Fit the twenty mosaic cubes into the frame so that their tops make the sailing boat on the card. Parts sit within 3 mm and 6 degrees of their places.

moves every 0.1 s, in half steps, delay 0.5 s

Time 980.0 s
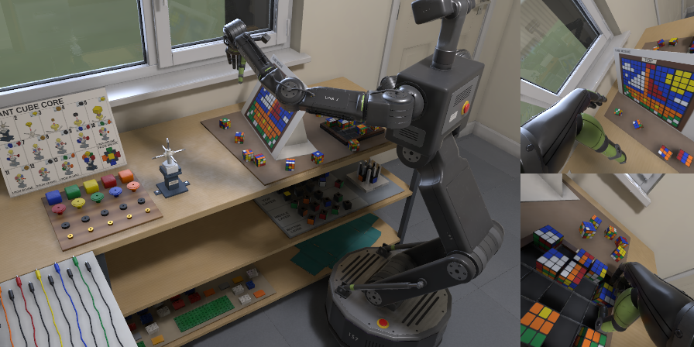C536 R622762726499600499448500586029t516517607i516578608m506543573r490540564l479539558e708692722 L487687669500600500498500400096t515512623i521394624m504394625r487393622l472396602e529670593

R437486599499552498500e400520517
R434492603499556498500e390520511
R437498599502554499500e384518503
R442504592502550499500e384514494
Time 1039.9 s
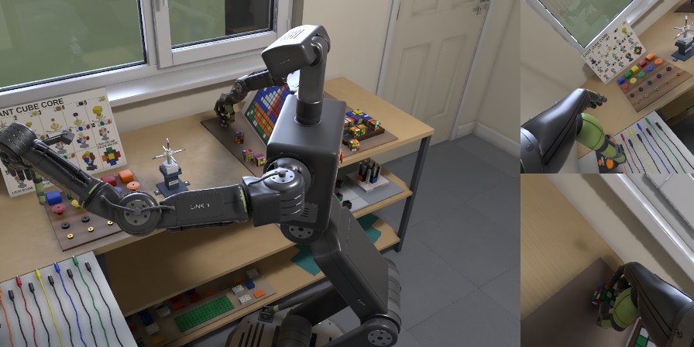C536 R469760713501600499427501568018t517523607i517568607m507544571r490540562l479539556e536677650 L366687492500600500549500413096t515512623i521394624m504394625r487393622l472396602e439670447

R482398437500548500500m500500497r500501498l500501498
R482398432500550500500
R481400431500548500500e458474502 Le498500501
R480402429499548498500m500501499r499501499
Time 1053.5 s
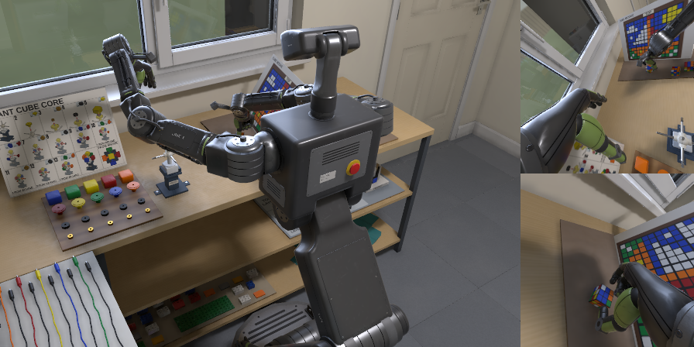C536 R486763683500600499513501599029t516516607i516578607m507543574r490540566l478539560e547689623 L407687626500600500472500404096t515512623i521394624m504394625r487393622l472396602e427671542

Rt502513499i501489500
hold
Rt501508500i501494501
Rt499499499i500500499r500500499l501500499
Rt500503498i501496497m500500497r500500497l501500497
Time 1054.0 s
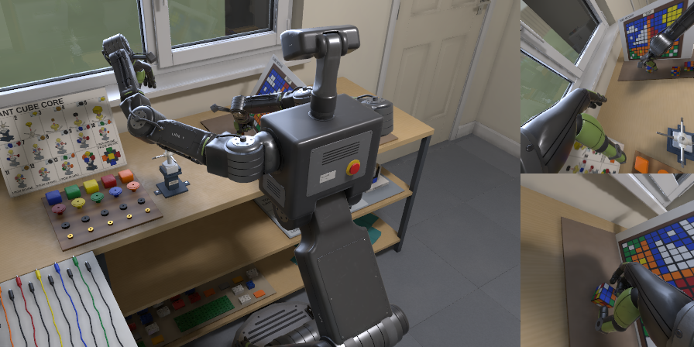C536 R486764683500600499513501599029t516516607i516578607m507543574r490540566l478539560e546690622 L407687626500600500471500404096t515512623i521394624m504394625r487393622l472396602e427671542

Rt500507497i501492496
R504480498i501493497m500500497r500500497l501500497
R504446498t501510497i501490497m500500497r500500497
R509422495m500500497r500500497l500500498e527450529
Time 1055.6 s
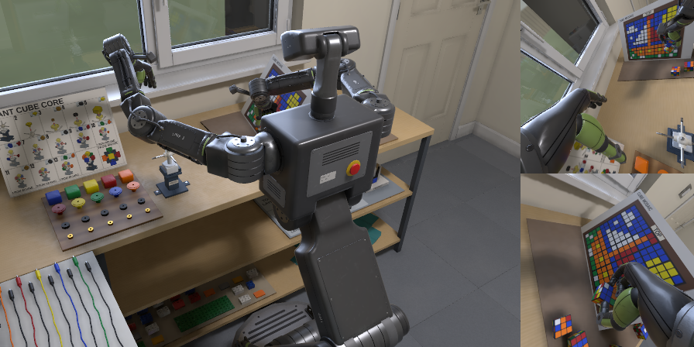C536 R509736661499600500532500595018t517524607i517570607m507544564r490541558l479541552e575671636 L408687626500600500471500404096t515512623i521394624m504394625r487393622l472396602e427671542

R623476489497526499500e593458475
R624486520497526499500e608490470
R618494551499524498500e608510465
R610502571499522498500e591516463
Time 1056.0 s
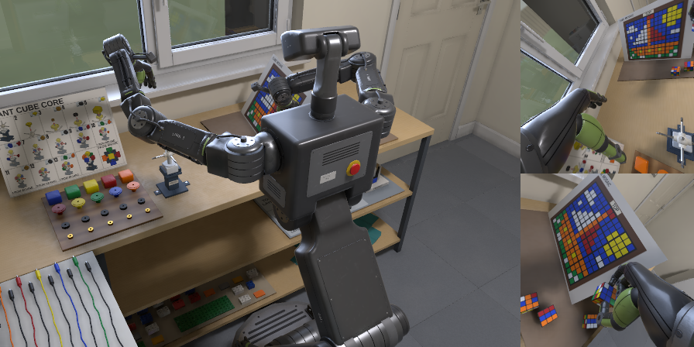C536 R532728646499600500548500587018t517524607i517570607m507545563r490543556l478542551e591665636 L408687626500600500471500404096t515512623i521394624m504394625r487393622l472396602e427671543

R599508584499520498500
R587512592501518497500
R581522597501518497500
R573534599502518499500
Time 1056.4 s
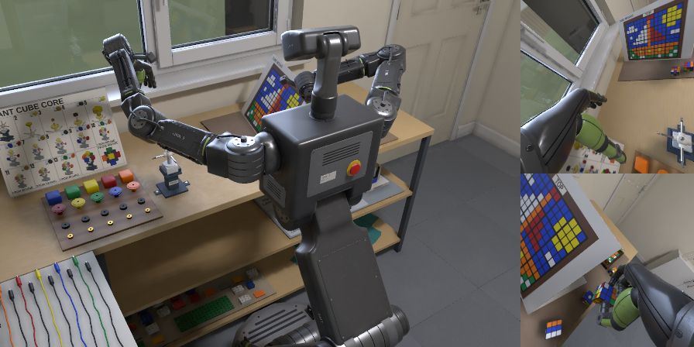C536 R558723646499600500564501576018t517524607i517570607m507545562r490543556l478542551e613656631 L408687626500600500471500404096t515512623i521394624m504394625r487393622l472396602e427670543

R561548599502516499500
R549560596502514499500
R534570590502512499500
R521572577502510499500
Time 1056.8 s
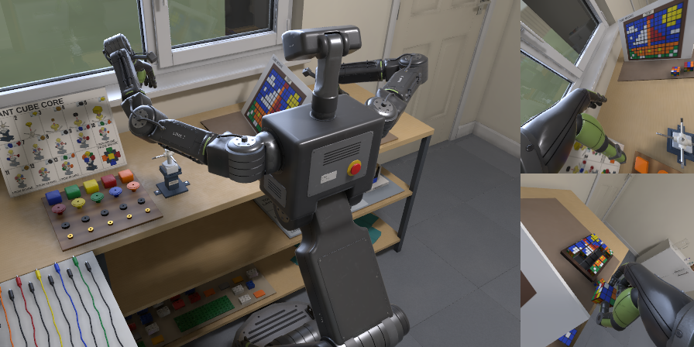C536 R579726665500600499575501566018t517524607i517570607m507545562r490543556l478542551e630660624 L408687626500600500471500404096t515512623i521394624m504394625r487393622l472396602e427670543

R511562551503506501500e450522524
R503546528
R498520510
R497504499
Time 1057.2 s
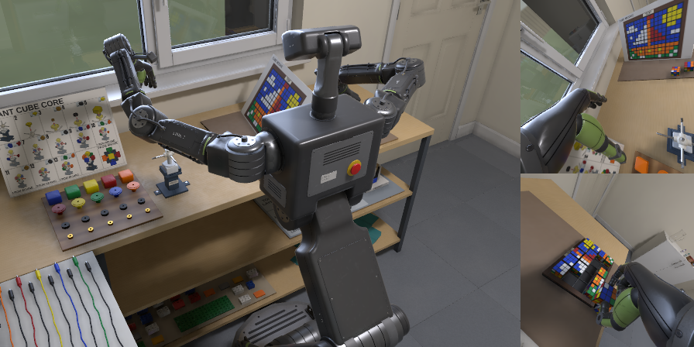C536 R592738687500600499582501557018t517524607i517570607m507545562r490543556l478542551e628664625 L408687626500600500472500404096t515512623i521394624m504394625r487393622l472396602e427670543

hold
hold
hold
hold
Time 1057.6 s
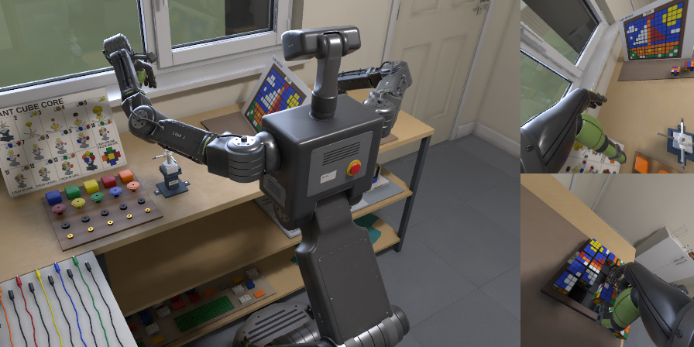C536 R595750698500600499585501553018t517524607i517570607m507545562r490543556l478542551e619669630 L408687626500600500472500404096t515512623i521394624m504394625r487393622l472396602e427671543

R496496497
hold
hold
R498498496
hold
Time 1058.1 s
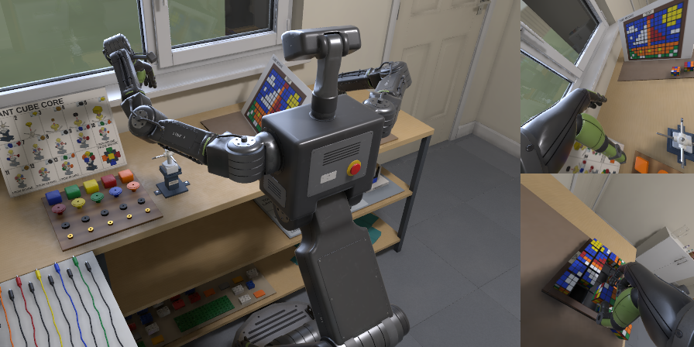C536 R594751698499600500585501553018t517524607i517570607m507545562r490543556l478542551e619670630 L408687626500600500472500404096t515512623i521394624m504394625r487393622l472396602e427671543

hold
R501506497502502499500
R500516496504502498500
R500524496
R499526498
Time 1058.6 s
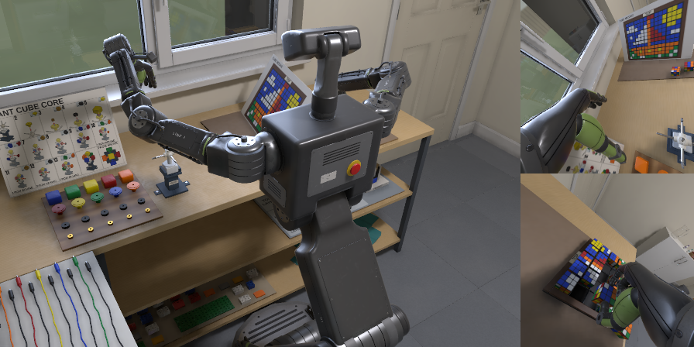C536 R594751698499600500585501553018t517524607i517570607m507545562r490543556l478542551e618670630 L408687626500600500471500404096t515512623i521394624m504394625r487393622l472396602e427671543

R500524500
R501524497
R500522496
R499516498
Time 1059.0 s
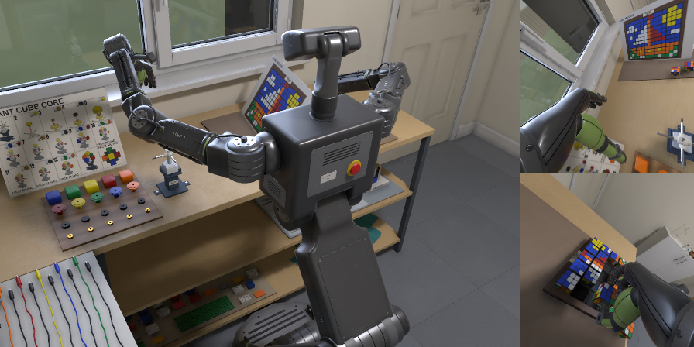C536 R594753698500600501585499553018t517524607i517570607m507545562r490543556l478542551e618671631 L408687626500600500472500404096t515512623i521394624m504394625r487393622l472396602e427671543

R499508498
R501504497
R501502497
hold
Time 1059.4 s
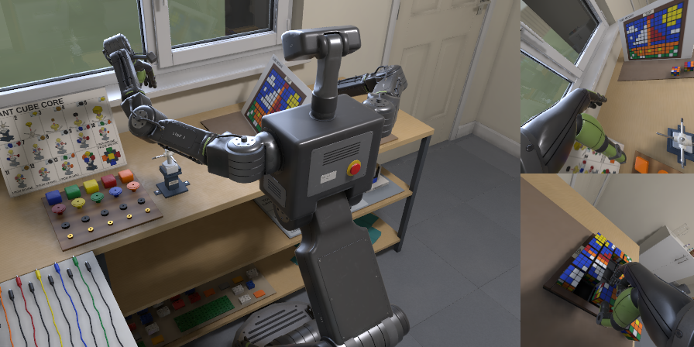C536 R594759698500600501585499553018t517524607i517570607m507545562r490543556l478542551e616674631 L408687626500600500472500404096t515512623i521394624m504394625r487393622l472396602e427671543

hold
Rt501505499i501495499
Rt499500500i500499500
Rt500498500i500502500
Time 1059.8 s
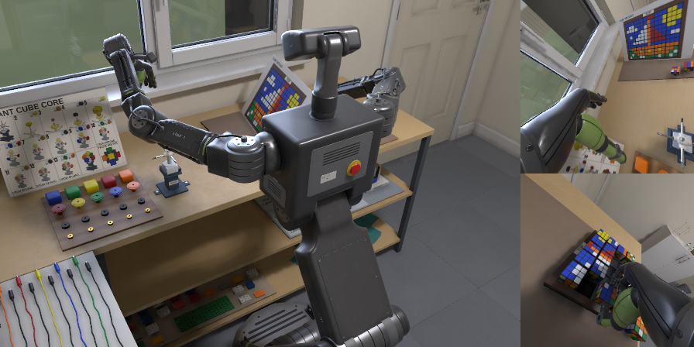C536 R594762698500600501585499553018t517524607i517570607m507545562r490543556l478542551e615676632 L408687626500600500472500404096t515512623i521394624m504394625r487393622l472396602e427671543

Rt499495501i499504500
Rt498493501i499507500m500499503r500499502l500499501
Rt499494500m500499506r501496503l501497503
Ri500503500r500499505l501498506
Rm500500506r500499504l501498505
Rm500500505r500501505l500500502
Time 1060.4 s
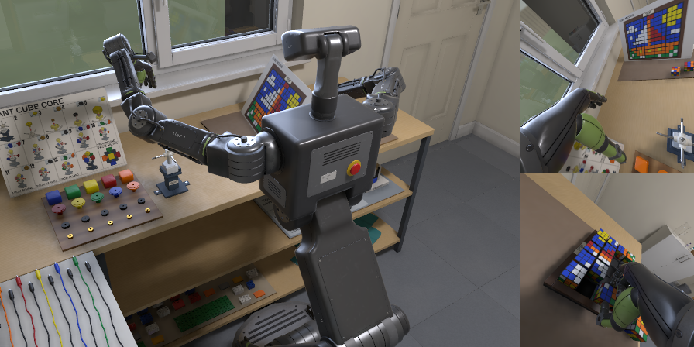C536 R594762698500600501585499553021t517523607i517572607m507545562r490543556l478542551e615676632 L408687626500600500472500404096t515512623i521394624m504394625r487393622l472396602e427671543

Rm500499505l500500502
R501482497r500500503
R500456496
R498430483r500500502l500500502
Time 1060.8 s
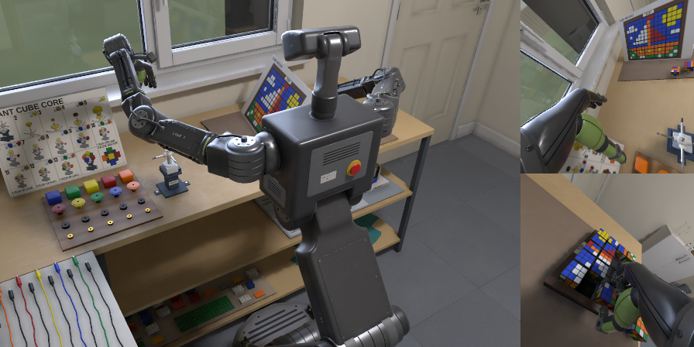C536 R594763698500600501585499553030t516516607i516578607m507544568r490541560l479540555e615676632 L408687626500600500471500404096t515512623i521394624m504394625r487393622l472396602e427671543

R497414465500498500500r500500501e541458483 Le501498502
R493410449500496500500l501500501e543458479
R487414437500496500500e542468478
R478424428498496501500e534478479
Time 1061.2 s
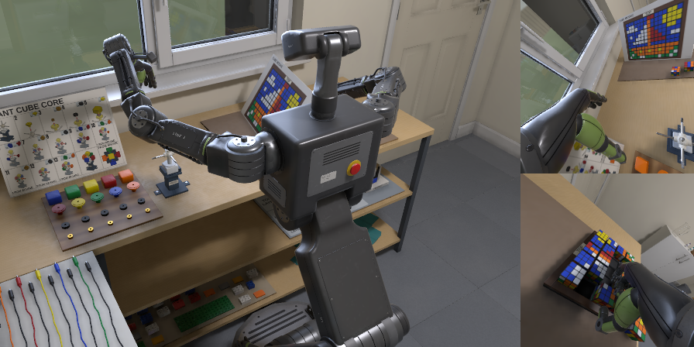C536 R594760698500600501585499553029t516516607i516578607m507543574r490541564l478539558e615675631 L408687626500600500472500404096t515512623i521394624m504394625r487393622l472396602e427671543

R468436422498496501500e523478483
R456458417497494499500
R448480414
R440506416497496499500
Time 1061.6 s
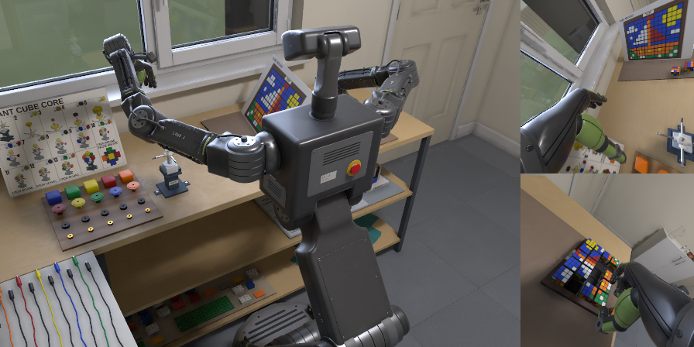C536 R592742689500600502584499554029t516516607i516578607m507543574r490541566l479539559e624667628 L408687626500600500472500404096t515512623i521394624m504394625r487393622l472396602e427670542

R438536422
R443556431498498501500
R447568438498498501500
R452574444e441526529
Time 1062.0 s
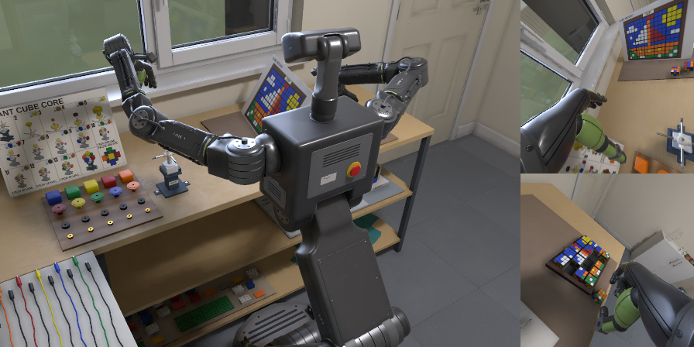C536 R585731672500600501582500558029t516516607i516578607m507543574r490541566l479539559e630663624 L408687626500600500472500404096t515512623i521394624m504394625r487393622l472396602e427671543

R457576453e440528527
R469570467
R485558481500498500500
R495534491
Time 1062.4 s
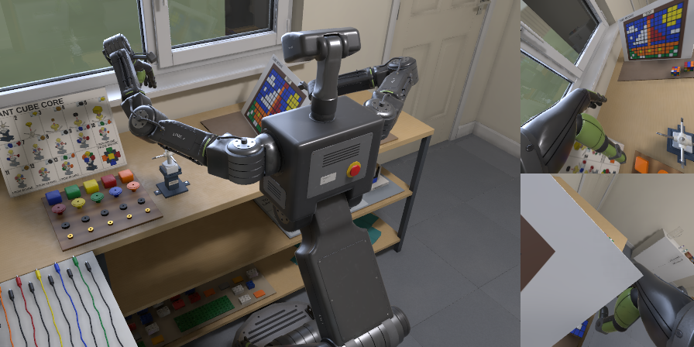C536 R572739656500600501581500559029t516516607i516578607m507543574r490541566l479539559e623665628 L408687626500600500472500404096t515512623i521394624m504394625r487393622l472396602e427671543

R500514496
hold
hold
R501498506497500499500
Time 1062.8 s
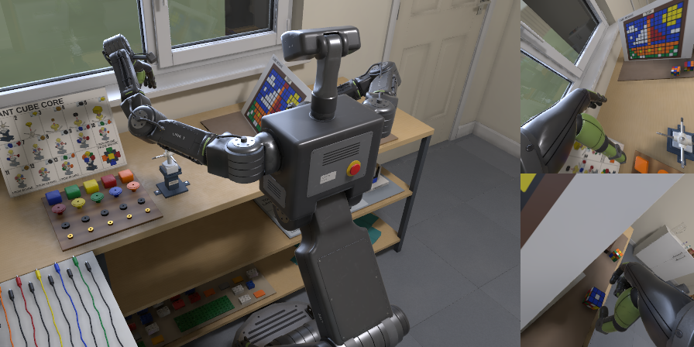C536 R564756648500600500580500560029t516516607i516578607m507543574r490541566l479539559e611671633 L407688626500600500472500404096t515512623i521394624m504394625r487393622l472396602e427671543

R500500513497502499500
R501510511
R501520502
R501520497
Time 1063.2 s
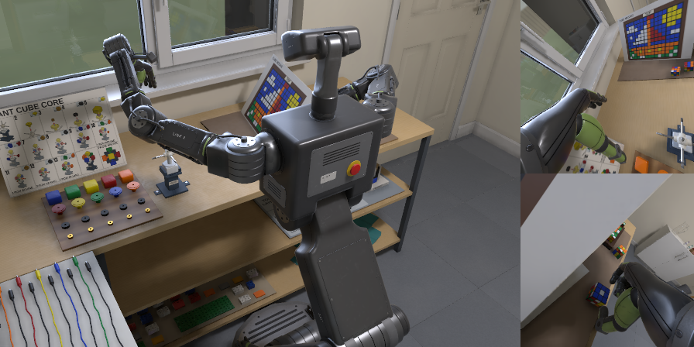C536 R564759647500600500580500560029t516516607i516578607m507543574r490541566l479539559e609674634 L408687626500600500471500404096t515512623i521394624m504394625r487393622l472396602e427670543

R501514497500500500500
R501508497
hold
R502498499
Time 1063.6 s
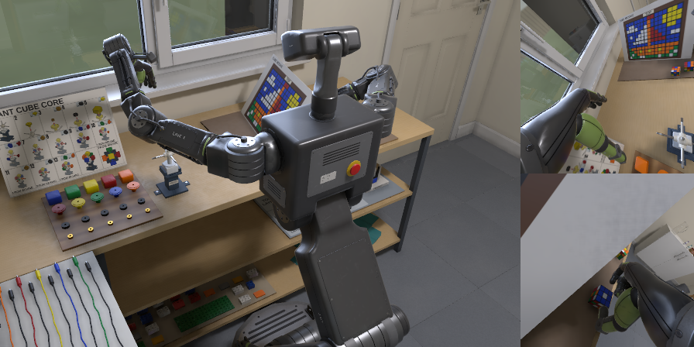C536 R564761649500600499580500559029t516516607i516578607m507543574r490541566l479539559e608675634 L408687626500600500472500404096t515512623i521394624m504394625r487393622l472396602e427670543

hold
hold
hold
hold
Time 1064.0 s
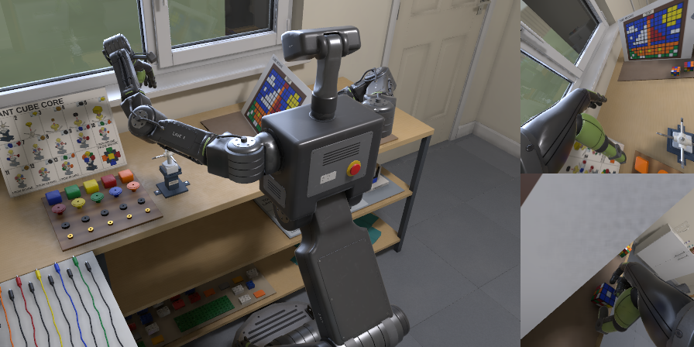C536 R564764649500600499580500559029t516516607i516578607m507543574r490541566l479539559e607677634 L408687626500600500471500404096t515512623i521394624m504394625r487393622l472396602e427670543

R502498499
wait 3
Rt502512499i501488500
hold
Ri501490500
Rt499499500i500499499
Rt499500498i501495497m500500498r500500498l500500499
Rt500505497i502492496m500500497r500500497l500500497
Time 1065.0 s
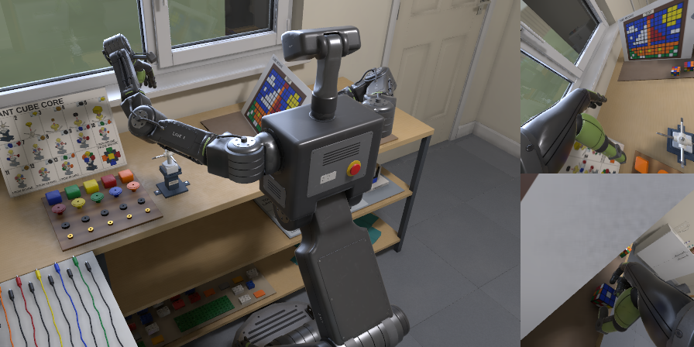C536 R564764649500600499580500559029t516517607i516577607m507543574r490541566l479539559e608677634 L408687626500600500472500404096t515512623i521394624m504394625r487393622l472396602e427670543

R501482497t501508498m500500497
R501454497t501509498i502490497m500500497r500500497l501500497e509472500
R505428502t501510497i501489497m500500497r500500497
R510412506m500500497l501501498
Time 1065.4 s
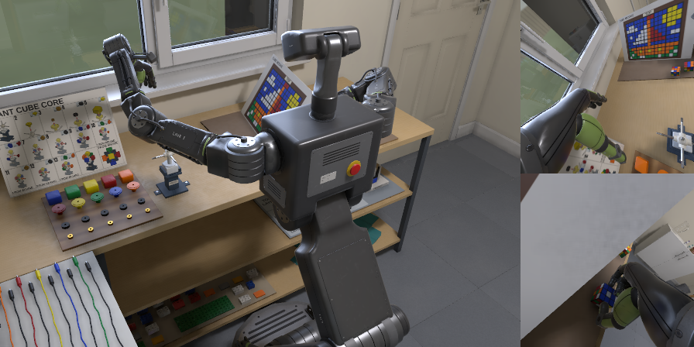C536 R564764649500600499580500559019t516522607i517569608m507543574r490541566l479539559e608677634 L408687626500600500472500404096t515512623i521394624m504394625r487393622l472396602e427670543

R524410519i501489496m500500497r500500497l500500498
R543418538
R554428555m500500497r500501497l500500498e558468474
R559436564e549472474
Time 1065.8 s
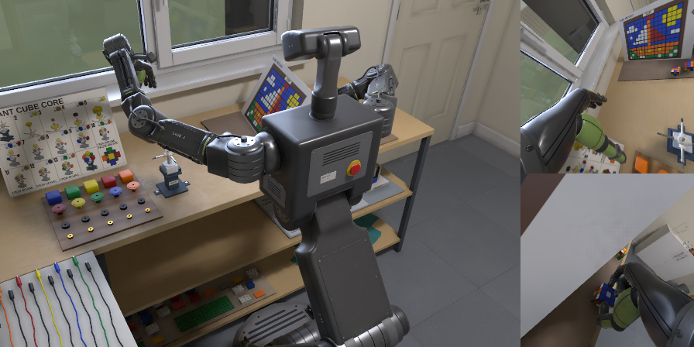C536 R564758649500600499580500559018t517523607i518568607m507543570r490541562l479539556e609674634 L408687626500600500471500404096t515512623i521394624m504394625r487393622l472396602e427670543

R558448571502502499500
R554464580502504499500t500510496m500501498r499501499l500501499
R547482588502504499500
R540504592503504501500
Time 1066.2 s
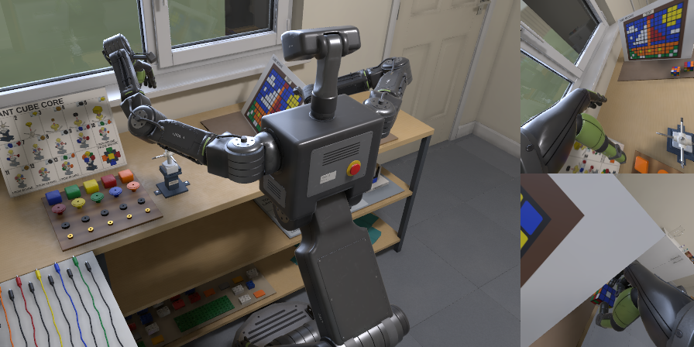C536 R571739656500600499580501559018t517523607i517568608m507543566r491541559l479540553e619666630 L408687626500600500472500404096t515512623i521394624m504394625r487393622l472396602e427670542

R531526592503506501500
R521542591502506499500m500501500r500501499l500501499e452510525
R510556583502504499500
R501562574502504499500
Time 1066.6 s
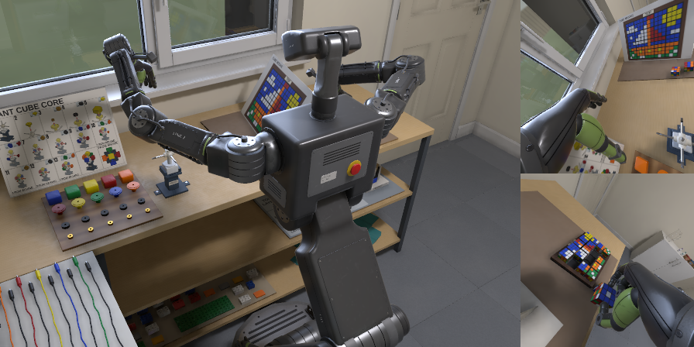C536 R583730673500600499582501558018t517523607i517568608m507544564r490542557l479541552e628662625 L408687626500600500472500404096t515512623i521394624m504394625r487393622l472396602e427670543

R497560558
R496552536503502501500
R497536515
R496514502
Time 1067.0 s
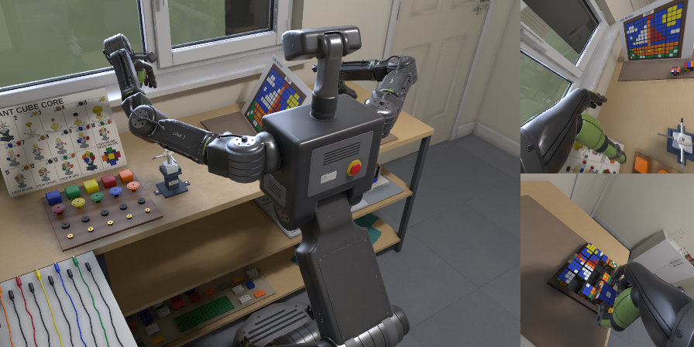C536 R589737694500600499584501555019t517523607i517568608m507545563r490543556l478542551e623664628 L408687626500600500471500404096t515512623i521394624m504394625r487393622l472396602e427670543

hold
hold
R499498498502500499500
hold
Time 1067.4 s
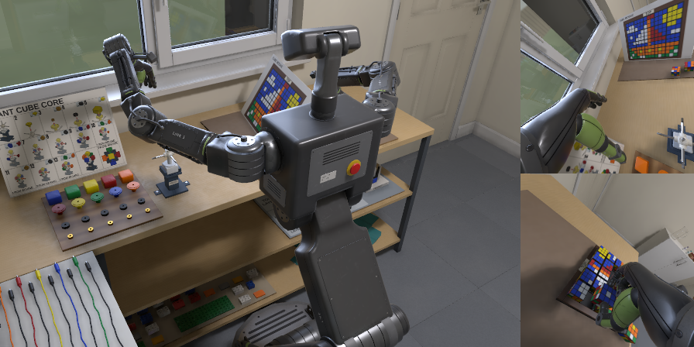C536 R589749705500600499585501553019t517523607i517568608m507545563r490543556l478542551e610671633 L408687626500600500472500404096t515512623i521394624m504394625r487393622l472396602e427670542

hold
R499504498502498499500
R497512499502494499500
R499520498502496499500
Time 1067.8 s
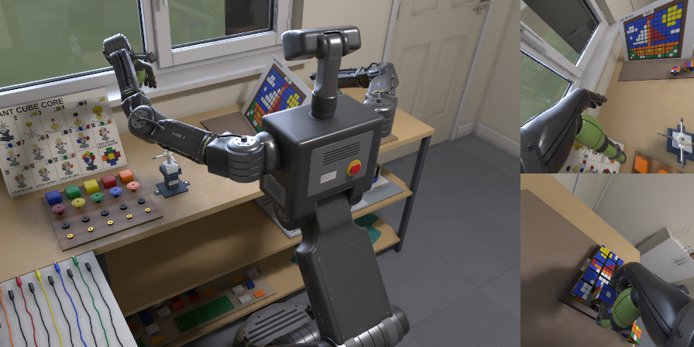C536 R589750706500600500585500553019t517523607i517568608m507545563r490543556l478542551e609672634 L408687626500600500472500404096t515512623i521394624m504394625r487393622l472396602e427670542

R502524499
R499524498
R499522498
R501516497
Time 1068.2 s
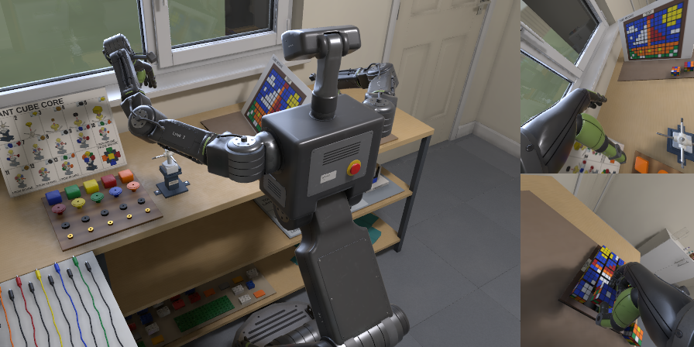C536 R589752706500600501584499554019t517523607i517568608m507545563r490543556l478542551e609673634 L408687626500600500471500404096t515512623i521394624m504394625r487393622l472396602e427670542

R501510497
hold
hold
hold
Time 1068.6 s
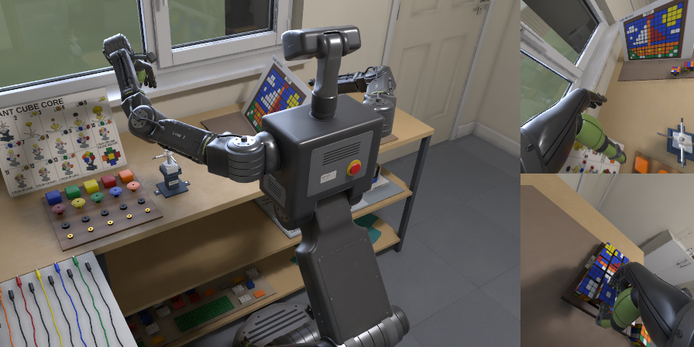C536 R589757706501600501584499555019t517523607i517568608m507545563r490543556l478542551e607676634 L408687626500600500472500404096t515512623i521394624m504394625r487393622l472396602e427670542

Rt499508497i501491496
Rt500503499i501497499
Rt500499500i500501500
Rt500496500i500503500
Rt499494501i499505500
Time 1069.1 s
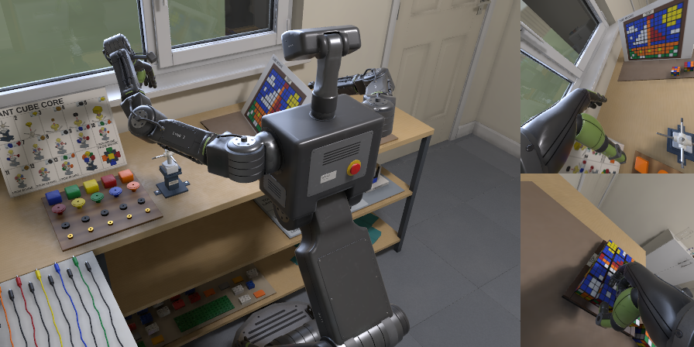C536 R589760706501600501584499555019t517523607i517568608m507545563r490543556l478542551e606677634 L408687626500600500471500404096t515512623i521394624m504394625r487393622l472396602e427670542

Rt497492501i499509500m500499505r500498504l500498504
Rt499497499i499508499m500500506r500499504l500499503
Ri499506499m500500506r500498507l501498506
Rt501501499i500502499m500500505l501500503
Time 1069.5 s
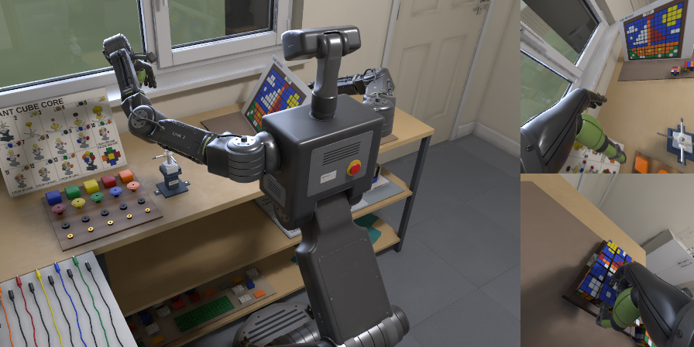C536 R589760706501600501584499555019t517523607i517569608m507545563r490543556l478542551e606677634 L408687626500600500472500404096t515512623i521394624m504394625r487393622l472396602e427670542

Ri500499500m500499505r500500503l500500503
R500494496r500500502l500500502e493496504
R500470491i500498501r500500502e505482502
R502444483e525468496
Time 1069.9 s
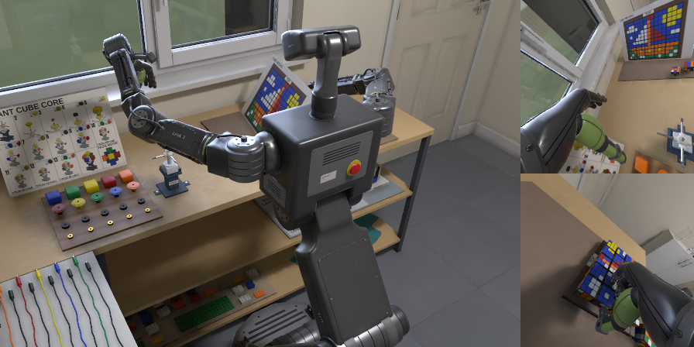C536 R589760706501600501584499555031t515515608i516578608m507544567r490541559l478540553e606677634 L408687626500600500472500404096t515512623i521394624m504394625r487393622l472396602e427670542

R512424458r500500501l501500501e553456485 Le502498504
R515416431500502500500e572452473
R508418412500504500500
R496424403498504501500
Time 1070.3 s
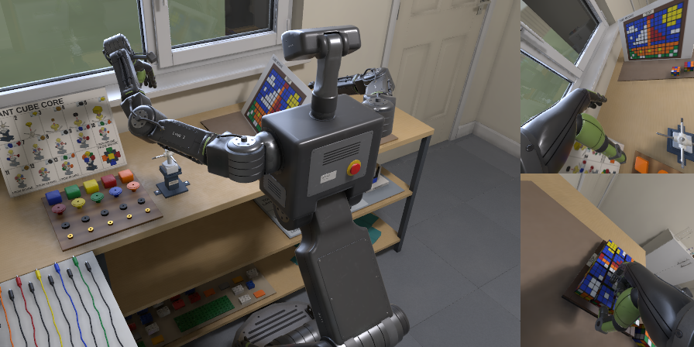C536 R589760706501600501584499555030t516516607i516579607m507544573r490541564l478540558e606677634 L408687626500600500472500404096t515512623i521394624m504394625r487393622l472396602e427670542

R478436399498506501500
R462450394497506499500
R442466395497506499500e495488503
R429482400e468486517
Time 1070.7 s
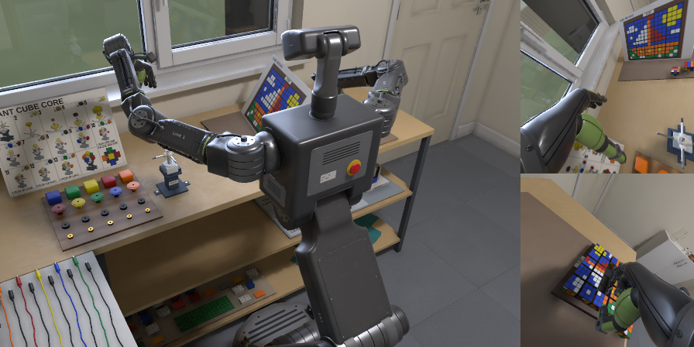C536 R591745698501600502584499554029t516516607i516577608m507544574r490540566l479540559e618667630 L408687626500600500472500404096t515512623i521394624m504394625r487393622l472396602e427671542

R416496409497506499500e445486529
R406506416497506499500e420498538
R396514428498506501500e401500539
R390522438496506502500e385502536
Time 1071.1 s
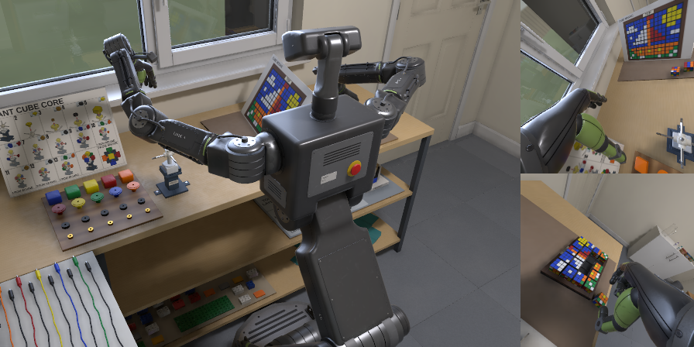C536 R587731676500600502586499551029t516516607i516577608m507544574r490540566l479540559e629663625 L408687626500600500471500404096t515512623i521394624m504394625r487393622l472396602e427671543

R387526449496506502500e372496527
R384528460498506501500e372502518
R384530473498506501500e375520507
R384534482498506501500e376518496
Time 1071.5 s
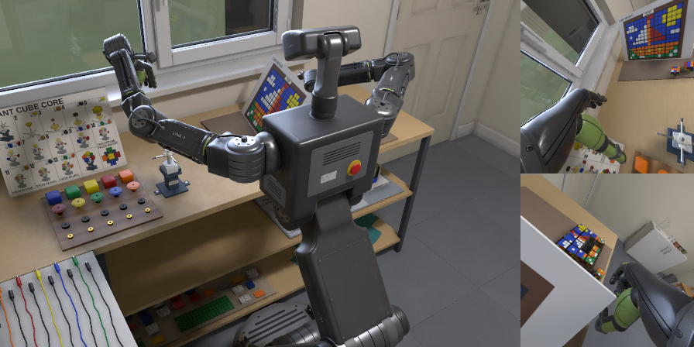C536 R569729656501600502588498548029t516516607i516577608m507544574r490540566l479540559e618661630 L408687626500600500471500404096t515512623i521394624m504394625r487393622l472396602e427670543

R386538495498504501500e373512483
R387540508499504503500e378526474
R389542518
R395544524501502502500
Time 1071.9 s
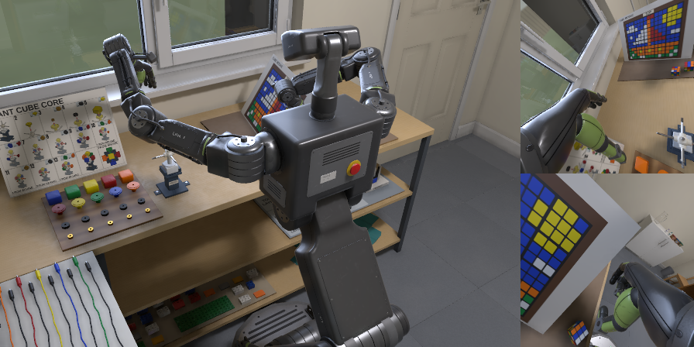C536 R545735645501600501590499543029t516516607i516577608m507544574r490540566l479540559e592661636 L408687626500600500472500404096t515512623i521394624m504394625r487393622l472396602e427671543

R408544524
R427542521501500502500e422566446
R460540514501500502500e449564459
R488538507e477550474
